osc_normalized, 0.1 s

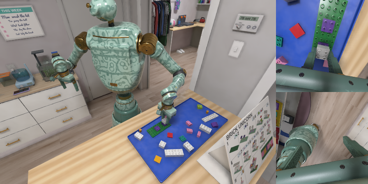R 241 -336 148, -3 0 -100, 0 -100 0, 110. L 260 403 51, 0 1 -100, -60 -80 -1, 30. Base. Camera 826 426 686, -76 -27 -60, -32 95 -3

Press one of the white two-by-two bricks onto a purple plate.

[0.000, 0.000, 0.000, 0.000, 0.000, 0.000, -1.00, 0.003, -0.001, -0.006, 0.000, 0.000, 0.000, 1.00, 0.000, 0.000, 0.000]
